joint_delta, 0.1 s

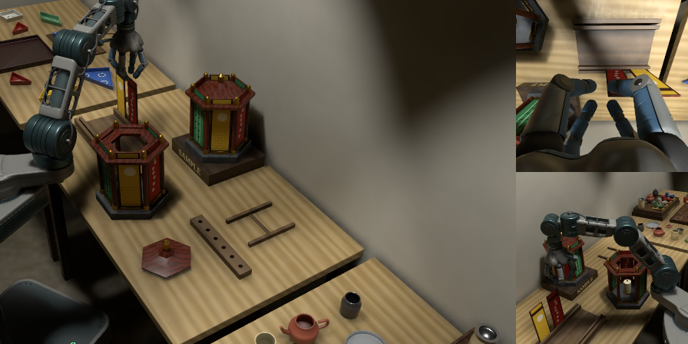R joints 48 -54 30 57 2 93 -12, 614 -85 286, -1 0 -100, 96 26 -1, 32, tips 0 -26 158, 25 0 158, 0 25 157, -25 0 157. Torso joints 576. Base. Camera -892 -1195 1269, 74 29 -60, 42 -90 8

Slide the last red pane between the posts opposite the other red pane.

R426578567425473503524501t500500500i500500500m500500501r500500501 B500500500
